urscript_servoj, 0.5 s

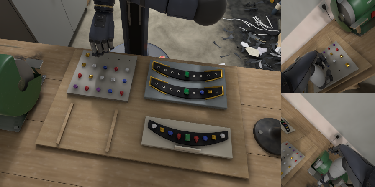R joints 120 65 -74 112 -89 100 -133, 452 -292 343, 0 0 -100, 100 0 0, 96, tips 15 -12 123, 21 106 124, 4 106 125, -13 107 122, -28 104 102. L joints 85 2 -90 117 46 -102 101, 395 -107 66, 5 -1 -100, -99 16 -5, 5, tips 18 -33 106, 18 -61 108, 6 -44 74, -10 -40 66, -21 -39 60. Torso joints 575. Camera 863 32 585, -50 0 -87, 0 100 0
servoj([2.1027, 1.1351, -1.2937, 1.9590, -1.5500, 1.7503, -2.3229]) # right
rq_move(0) # right
set_thumb([0.015, -0.012, 0.123]) # right
set_index([0.021, 0.106, 0.124]) # right
set_middle([0.004, 0.106, 0.125]) # right
set_ring([-0.013, 0.107, 0.122]) # right
set_little([-0.028, 0.104, 0.102]) # right
servoj([1.4756, 0.0345, -1.5683, 2.0480, 0.8043, -1.7765, 1.7617]) # left
rq_move(243) # left
set_thumb([0.018, -0.033, 0.106]) # left
set_index([0.018, -0.061, 0.108]) # left
set_middle([0.006, -0.044, 0.074]) # left
set_ring([-0.010, -0.040, 0.066]) # left
set_little([-0.021, -0.039, 0.060]) # left
set_torso([0.575])

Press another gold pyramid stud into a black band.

servoj([2.1036, 1.1335, -1.2934, 1.9572, -1.5493, 1.7512, -2.3226]) # right
servoj([1.4559, -0.1555, -1.5976, 1.8842, 0.7849, -1.7829, 1.7949]) # left
set_middle([0.006, -0.043, 0.074]) # left
